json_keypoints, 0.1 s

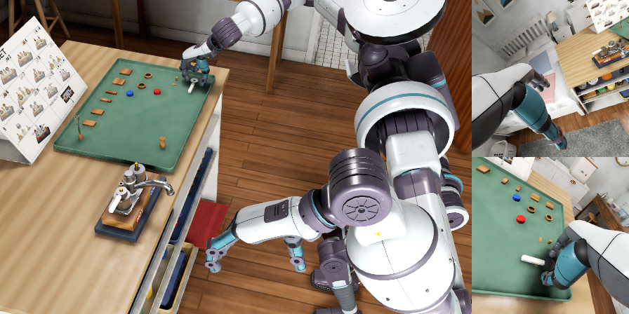R 685 -368 865, 0 -1 -100, 91 -41 0, 24, tips 21 28 153, 22 89 155, 9 54 93. L 451 679 1228, 1 0 -100, -100 0 -1, 119, tips 21 14 152, 30 -130 154, 6 -130 154. Camera 505 1171 1927, 0 -73 -68, -100 -6 6
{"right": {"points": [685.8, -367.5, 985.0, 665.5, -359.3, 865.0, 705.3, -377.0, 864.9], "thumb": [21.3, 27.6, 152.7], "index": [22.0, 89.0, 154.8], "middle": [8.6, 54.2, 92.8]}, "left": {"points": [450.4, 679.5, 1348.4, 381.6, 679.1, 1228.0, 520.6, 679.1, 1228.9], "thumb": [21.4, 13.5, 151.9], "index": [29.9, -129.6, 153.6], "middle": [5.8, -130.1, 154.5]}}

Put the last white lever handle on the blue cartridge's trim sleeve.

{"right": {"points": [685.6, -367.6, 985.0, 666.3, -359.9, 865.0, 704.1, -376.7, 865.0], "thumb": [21.3, 29.6, 153.8], "index": [22.0, 85.0, 154.8], "middle": [8.5, 54.7, 93.3]}, "left": {"points": [450.2, 679.4, 1348.5, 381.4, 679.2, 1228.1, 520.4, 678.9, 1228.9]}}
